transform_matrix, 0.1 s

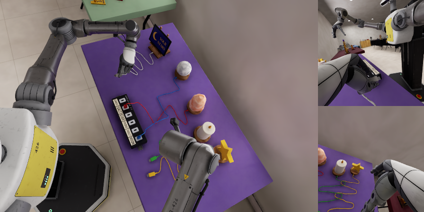R 674 25 334, 0 0 -100, 100 0 0, 104, tips 9 -10 133, 25 112 135, 7 113 135, -11 113 131. L 354 506 117, -37 -38 -85, -23 92 -31, 2, tips 17 -39 134, 18 -67 136, 7 -48 68, -11 -47 61. Camera 459 -104 1030, 11 42 -90, 99 0 12
right matrix: 0.000 1.000 -0.002 0.674 1.000 0.000 -0.003 0.025 -0.003 -0.002 -1.000 0.334; gripper: 0.104; thumb: 0.009 -0.010 0.133; index: 0.025 0.112 0.135; middle: 0.007 0.113 0.135; ring: -0.011 0.113 0.131
left matrix: -0.900 -0.231 -0.370 0.354 -0.082 0.923 -0.376 0.506 0.429 -0.308 -0.849 0.117; gripper: 0.002; thumb: 0.017 -0.039 0.134; index: 0.018 -0.067 0.136; middle: 0.007 -0.048 0.068; ring: -0.011 -0.047 0.061

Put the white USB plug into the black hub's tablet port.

right matrix: 0.001 1.000 -0.001 0.674 1.000 -0.001 -0.001 0.025 -0.001 -0.001 -1.000 0.334
left matrix: -0.968 -0.041 -0.247 0.382 0.059 0.920 -0.387 0.471 0.243 -0.389 -0.889 0.133; gripper: 0.000; thumb: 0.020 -0.069 0.120; index: 0.022 -0.035 0.121; ring: -0.011 -0.047 0.060
